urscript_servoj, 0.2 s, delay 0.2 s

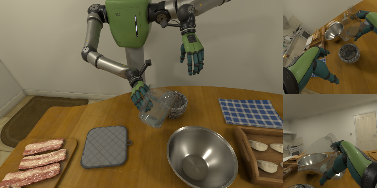R joints 66 -6 -84 63 -32 -40 141, 680 265 161, 51 75 -41, 78 -21 59, 96, tips 15 -23 115, 20 106 124, 4 103 125, -13 99 121, -27 98 106. L joints -21 109 25 124 71 -68 72, 476 382 219, 1 0 -100, -92 -39 -1, 96, tips 15 9 124, 21 -103 125, 4 -102 125, -13 -103 122, -27 -101 104. Camera 1100 329 587, -73 -20 -66, -21 98 -7
servoj([1.1446, -0.1066, -1.4648, 1.0950, -0.5608, -0.7017, 2.4628]) # right
rq_move(0) # right
set_thumb([0.015, -0.023, 0.115]) # right
set_index([0.020, 0.106, 0.124]) # right
set_middle([0.004, 0.103, 0.125]) # right
set_ring([-0.013, 0.099, 0.121]) # right
set_little([-0.027, 0.098, 0.106]) # right
servoj([-0.3626, 1.9023, 0.4427, 2.1645, 1.2376, -1.1938, 1.2636]) # left
rq_move(0) # left
set_thumb([0.015, 0.009, 0.124]) # left
set_index([0.021, -0.103, 0.125]) # left
set_middle([0.004, -0.102, 0.125]) # left
set_ring([-0.013, -0.103, 0.122]) # left
set_little([-0.027, -0.101, 0.104]) # left

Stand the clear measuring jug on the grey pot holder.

servoj([1.2035, -0.0673, -1.4523, 1.0805, -0.2626, -0.6480, 2.4976]) # right
set_thumb([0.016, 0.006, 0.124]) # right
set_index([0.020, 0.089, 0.128]) # right
set_middle([0.003, 0.086, 0.125]) # right
set_ring([-0.011, 0.091, 0.122]) # right
servoj([-0.3622, 1.9026, 0.4430, 2.1653, 1.2377, -1.1944, 1.2643]) # left
set_thumb([0.015, 0.008, 0.124]) # left
set_middle([0.004, -0.103, 0.125]) # left
set_ring([-0.013, -0.104, 0.122]) # left
set_little([-0.028, -0.102, 0.103]) # left
